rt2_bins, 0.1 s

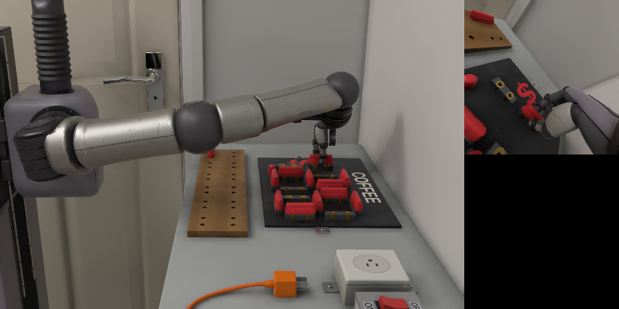R 598 9 22, 0 4 -100, 4 100 4, 9, tips 13 26 104, 21 47 105, 6 47 105, -9 36 47. Base. Camera 364 -1133 426, 3 94 -33, 100 -3 0

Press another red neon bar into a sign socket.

0 128 128 127 128 128 128 255 128 130 126 128 128 128 127 127 127 128 128 128 128 128 128
